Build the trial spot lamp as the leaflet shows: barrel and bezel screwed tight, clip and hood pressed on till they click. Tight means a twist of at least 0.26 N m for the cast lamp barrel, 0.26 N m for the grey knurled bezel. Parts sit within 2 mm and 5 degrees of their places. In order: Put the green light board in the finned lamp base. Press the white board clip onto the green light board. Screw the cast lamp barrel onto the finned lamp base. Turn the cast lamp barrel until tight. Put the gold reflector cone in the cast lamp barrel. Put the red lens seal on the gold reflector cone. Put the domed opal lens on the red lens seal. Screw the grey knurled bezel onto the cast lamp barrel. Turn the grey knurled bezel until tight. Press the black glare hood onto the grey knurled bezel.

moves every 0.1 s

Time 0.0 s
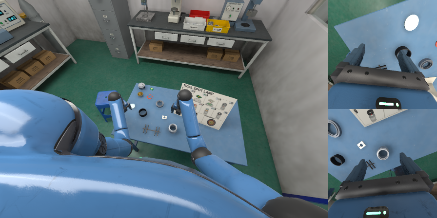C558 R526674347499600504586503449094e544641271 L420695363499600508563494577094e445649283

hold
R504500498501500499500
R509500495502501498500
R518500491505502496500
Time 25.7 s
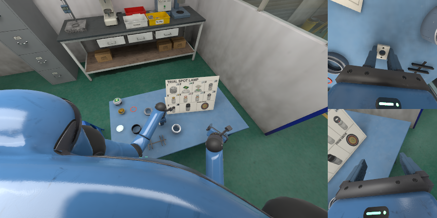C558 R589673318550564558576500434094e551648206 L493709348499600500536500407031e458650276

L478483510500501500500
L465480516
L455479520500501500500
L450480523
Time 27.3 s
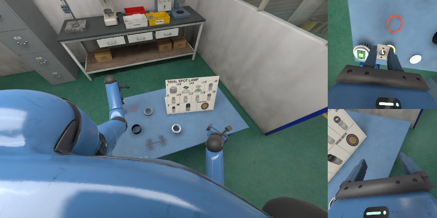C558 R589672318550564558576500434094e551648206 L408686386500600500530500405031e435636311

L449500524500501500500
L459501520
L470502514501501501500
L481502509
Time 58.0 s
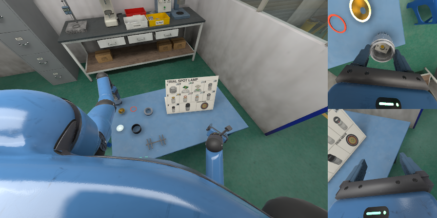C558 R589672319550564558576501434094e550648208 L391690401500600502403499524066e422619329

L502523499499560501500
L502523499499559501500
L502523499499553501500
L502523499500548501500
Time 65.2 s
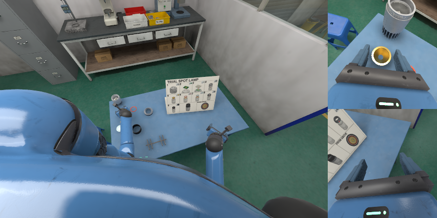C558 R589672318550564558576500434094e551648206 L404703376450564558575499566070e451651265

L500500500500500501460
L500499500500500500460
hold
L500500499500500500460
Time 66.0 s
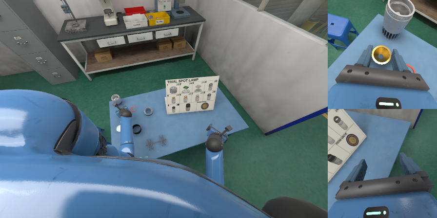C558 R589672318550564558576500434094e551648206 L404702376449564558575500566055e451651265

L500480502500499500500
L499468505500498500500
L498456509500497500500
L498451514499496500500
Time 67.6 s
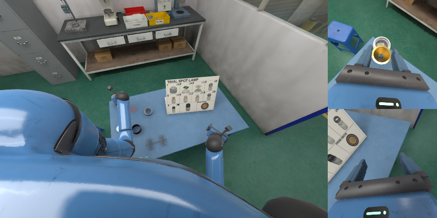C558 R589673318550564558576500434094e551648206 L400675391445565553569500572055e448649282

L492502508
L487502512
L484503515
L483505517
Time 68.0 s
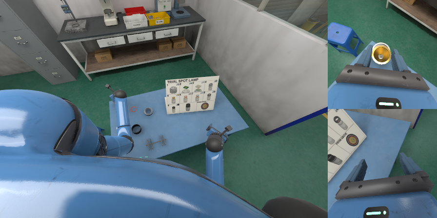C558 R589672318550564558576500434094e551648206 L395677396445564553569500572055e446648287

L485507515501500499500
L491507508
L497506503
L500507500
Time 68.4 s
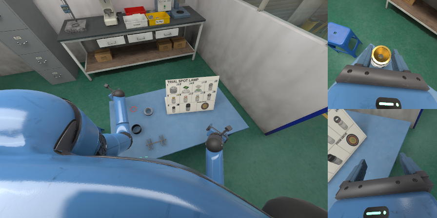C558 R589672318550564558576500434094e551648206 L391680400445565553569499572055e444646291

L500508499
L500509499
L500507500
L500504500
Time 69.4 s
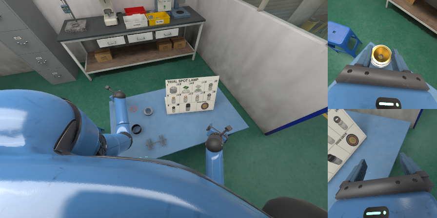C558 R589672318550564558576500434094e551648206 L391684400445564553569499572055e444646291

hold
hold
hold
hold
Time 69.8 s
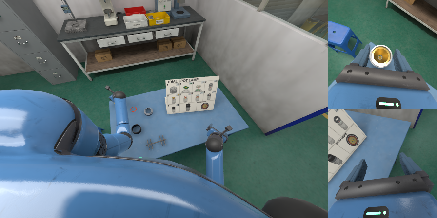C558 R589672318550564558576500434094e551648206 L391684400445565553569499572067e444646291

hold
hold
L501496500
L503493498500501500516
L511491493500503500500
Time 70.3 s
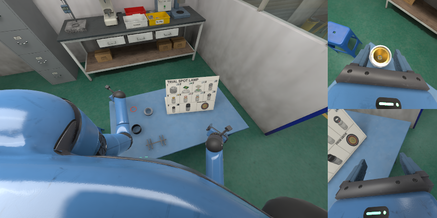C558 R589673318550564558576500434094e551648206 L391683400446565554570499572067e444647291

L522491487500506501500
L535498480500510501500
L543507475500513500500
L545515474500513500500
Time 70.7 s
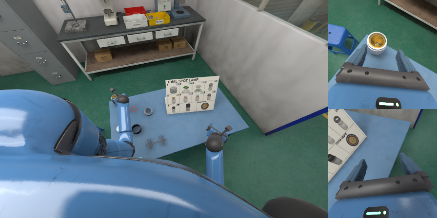C558 R589673318550564558575500434094e551648206 L403682393452564559577500563083e449650277

L543521476500513500500
L541527479500514500500
L537531481500513500500
L528528486500510500500
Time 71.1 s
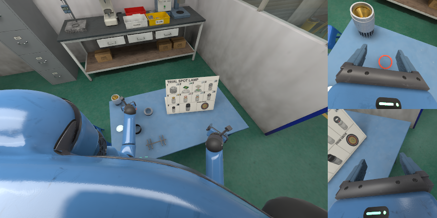C558 R589672318550564558575500434094e551648206 L424693382466564569590500544083e452651262

L520523492500508500500
L512515496500505500500
L507510498500503500500
hold
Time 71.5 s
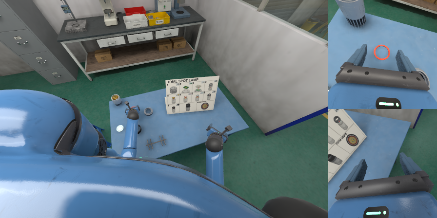C558 R589672318550564558576500434094e551648206 L430701379472564571593501537083e452651259

hold
hold
hold
hold
L499503502
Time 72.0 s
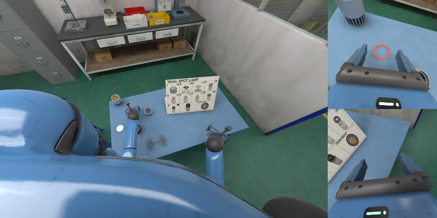C558 R589672318550564558576500434094e551648206 L430701379472564571593500536083e452651259

L499506505
L498508508
L497510510500500499487
L497510509
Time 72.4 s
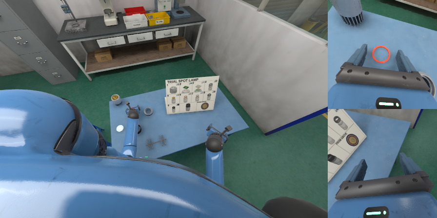C558 R589673318550564558576500434094e551648206 L429706383472564571593500536083e451651262

L498508506
L498505503
L499503501
hold
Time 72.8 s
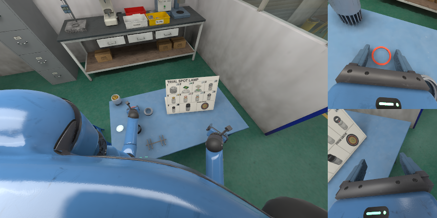C558 R589672318550564558576500434094e551648206 L429708384472564571593500536070e451651265

hold
hold
L500500500500500500460
L500500500500500500460
L500500500500500500460
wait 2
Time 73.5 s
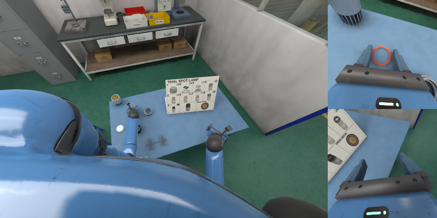C558 R589672318550564558576500434094e551648206 L429708384472564571593500536056e451651265

L500500500500500500460
L500500500500500500490
L500500500500500500490
L500498500500500500490
L500495500
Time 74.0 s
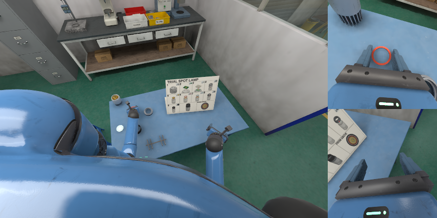C558 R589673318550564558576500434094e551648206 L429707384472564571593500537055e451651265

L497488501500498500500
L491478502500495500500
L483467504500490500500
L473457506500485500500
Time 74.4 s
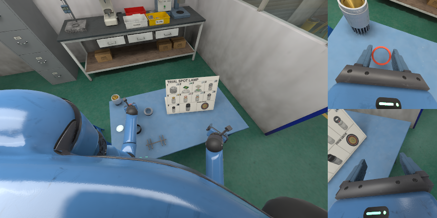C558 R589672318550564558576500434094e551648206 L423696386464564568588500547055e451651266

L464455508500483500500
L457460510500482500500
L458471511500483501500
L465484511499487501500
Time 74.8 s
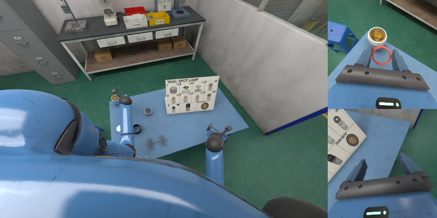C558 R589672318550564558576500434094e551648206 L406680390449564557574500567055e449650276

L474494508500491500500
L484499505500495500500
L492501502
L497500501500499500500
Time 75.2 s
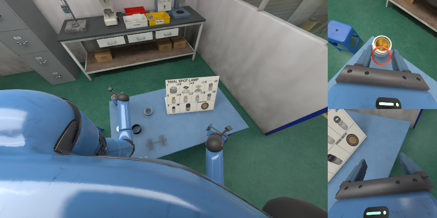C558 R589673318550564558576500434094e551648206 L399680392445565553570500572055e448649283

hold
hold
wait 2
L497500503
L493501507
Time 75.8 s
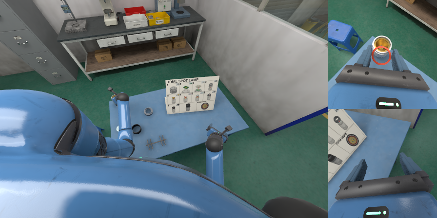C558 R589672318550564558576500434094e551648206 L399680393445565553569500572055e447649284

L488502511
L485503514
L485505515
L487506512
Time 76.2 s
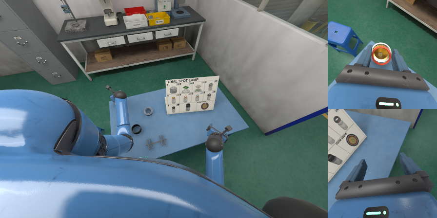C558 R589672318550564558576500434094e551648206 L393681398445565553569500572055e445647290

L492506507
L498505502
L500503500
L501502500
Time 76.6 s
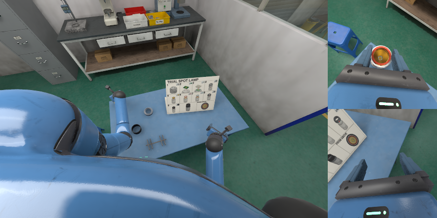C558 R589672318550564558576500434094e551648206 L391684400445565553569500572055e444646292

hold
L500500500
hold
hold
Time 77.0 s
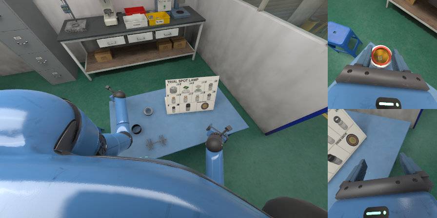C558 R589673318550564558576500434094e551648206 L391685400445565553569500572055e444646292

hold
L500499499501500500514
L500499499501500500511
L499500500500500500500
hold
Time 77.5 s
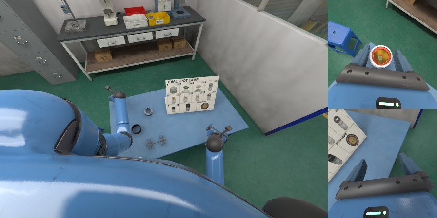C558 R589672318550564558576500434094e551648206 L390684400445564553569499572069e444646292

L500500500
hold
hold
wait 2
L500496500
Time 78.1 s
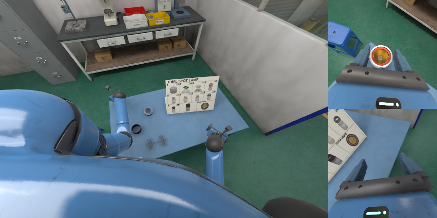C558 R589672318550564558576500434094e551648206 L390684400445564553569500572066e444646292

L501493497500499500516
L505491484499497499500
L511492469499494498500
L516495456499490498500
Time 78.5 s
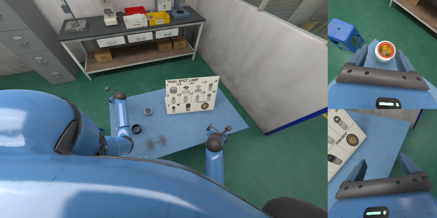C558 R589673318550564558575500434094e551648206 L394681391443566549564499577083e446648286

L519500446498488498500
L520507442498487498500
L520512441499487499500
L519517443499487499500
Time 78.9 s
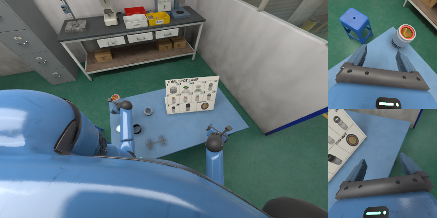C558 R589673318550564558575500434094e551648206 L403684366436568536548499587082e451651268

L518521444499487499500
L517524445499486500500
L515526447499487501500
L511524458499489501500
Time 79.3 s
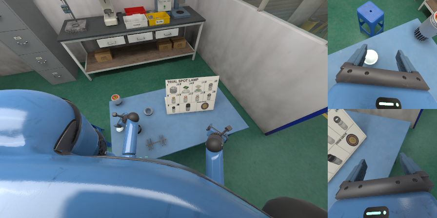C558 R589672318550564558575500434094e551648206 L409693345431569524533499595082e452650251

L506520470500492501500
L503514482500495500500
L502509489499497500500
L501504495
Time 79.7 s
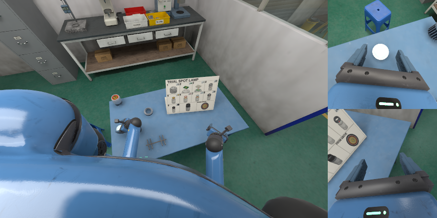C558 R589672318550564558576500434094e551648206 L412700335429568517524500597082e451649246

hold
L500500500
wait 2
L496502501
L492505502500500500487
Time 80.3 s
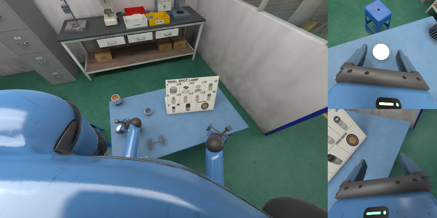C558 R589672318550564558576500434094e551648206 L411701335429568517524500597082e451649246

L491508502
L492509502
L494509501
L496508500
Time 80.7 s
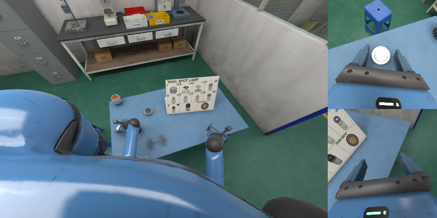C558 R589672318550564558576500434094e551648206 L407705336429568517524500597069e452650247

L498507500
L499504501
L499502500
hold
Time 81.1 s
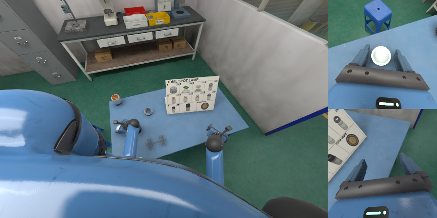C558 R589672318550564558576500434094e551648206 L406707336429568517524500597069e452650248

hold
hold
L500500500501500500460
L500500500501500500460
L500500500500500500460
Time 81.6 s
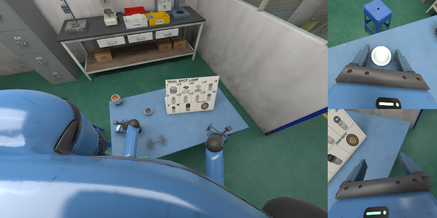C558 R589672318550564558576500434094e551648206 L406707336429568518524500597069e452650247

hold
L500499500500500500460
L500499500500500500490
L500498500500500500490
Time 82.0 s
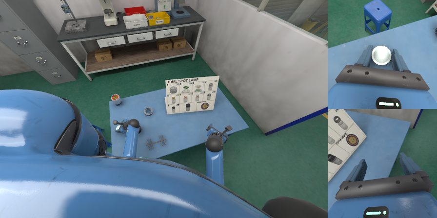C558 R589672318550564558576500434094e551648206 L406707336429568518524500597055e452650247

L500495500500500500490
L500489504500501500500
L499482511500503500500
L498475521500506500500
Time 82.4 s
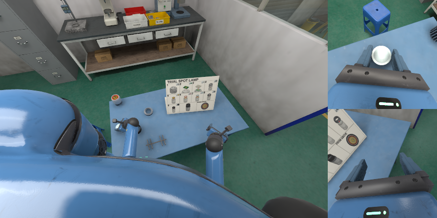C558 R589672318550564558576500434094e551648206 L406703337429568519525500597055e452650248

L498468534500509500500
L498466543500510500500
L497469547500511500500
L496473549500511500500
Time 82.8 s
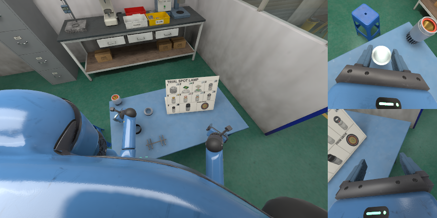C558 R589672318550564558576500434094e551648206 L405688356433568529540500592054e452651259

L496476551500511500500
L496480552501511500500
L495486552501511500500
L495491547500510500500
